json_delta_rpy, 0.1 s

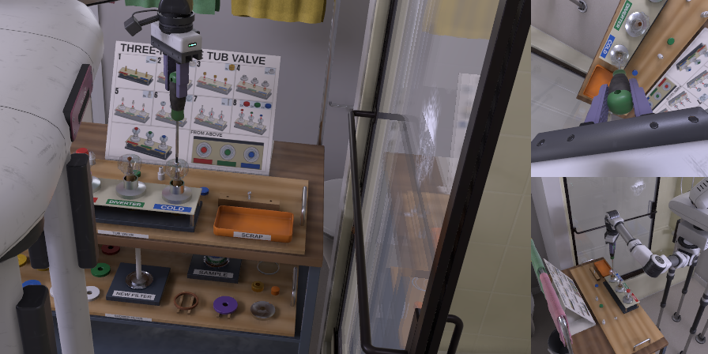R 568 -294 1165, 0 0 -100, 83 56 0, 31. Base. Camera -644 -339 1700, 85 -10 -52, -8 -99 7

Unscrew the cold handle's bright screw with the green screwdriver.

{"arm": {"position": {"x": 0.2, "y": 0.0, "z": -1.5}, "rotation": {"roll": 0.0, "pitch": 0.2, "yaw": 4.0}, "grip": 0.19}}
